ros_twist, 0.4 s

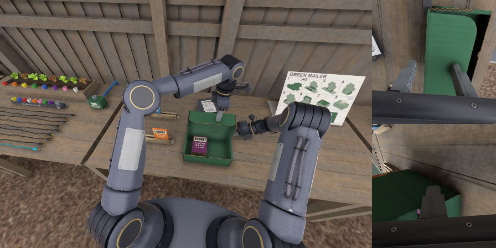R 540 -163 51, -1 82 -57, 0 -57 -82, 0. L 516 -77 238, 0 0 -100, -100 0 0, 55. Base. Head 8 50. Camera 50 9 702, 63 9 -77, 14 -99 0

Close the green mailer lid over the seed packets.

right_twist: {linear: {x: 0.000, y: 0.000, z: 0.000}, angular: {x: 0.00, y: 0.00, z: 0.00}}
right_gripper: {position: 0.000}
left_twist: {linear: {x: -0.106, y: -0.001, z: -0.078}, angular: {x: -0.01, y: -0.11, z: 0.00}}
left_gripper: {position: 0.054}
cmd_vel: {linear: {x: 0.000, y: 0.000}, angular: {z: 0.000}}
head: {pan: 0.00, tilt: 0.00}
